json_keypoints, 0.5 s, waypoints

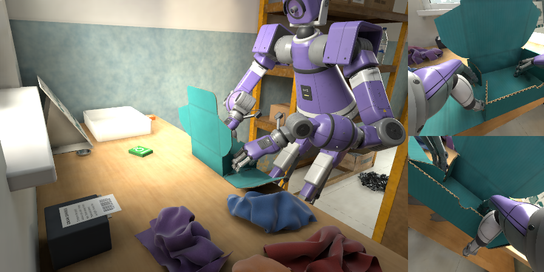R 447 -41 750, 3 0 -100, 100 5 3, 96, tips 15 -9 123, 21 108 122, 4 114 120, -13 108 121. L 487 123 774, 4 -51 -86, -99 6 -8, 53, tips 14 -13 124, 21 -80 125, 4 -81 125, -13 -82 122. Base. Camera 1041 740 1155, -50 -80 -33, -85 53 2
{"right": {"points": [444.2, -41.7, 870.0, 389.4, -43.9, 748.5, 505.2, -38.4, 751.5], "thumb": [14.6, -9.4, 123.1], "index": [21.1, 108.2, 122.2], "middle": [3.6, 113.5, 120.0], "ring": [-12.7, 107.8, 121.1]}, "left": {"points": [482.9, 183.7, 878.0, 451.0, 125.5, 771.6, 523.6, 120.8, 777.4], "thumb": [14.3, -12.5, 124.2], "index": [20.8, -79.9, 125.4], "middle": [3.7, -81.0, 125.2], "ring": [-12.5, -81.6, 122.0]}, "base": [0.0, 0.0, 0.000]}

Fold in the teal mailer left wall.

{"right": {"points": [447.8, -41.8, 861.1, 387.9, -45.0, 742.1, 503.7, -39.1, 740.1], "thumb": [14.8, -8.8, 123.3], "index": [21.4, 105.9, 123.5], "middle": [4.3, 112.8, 121.4], "ring": [-12.5, 107.4, 121.5]}, "left": {"points": [488.2, 148.8, 874.6, 467.7, 87.8, 766.9, 539.7, 86.5, 778.7], "thumb": [16.2, -12.1, 124.2], "index": [21.1, -79.8, 125.5], "middle": [3.8, -80.7, 125.2], "ring": [-12.5, -81.8, 122.0]}}
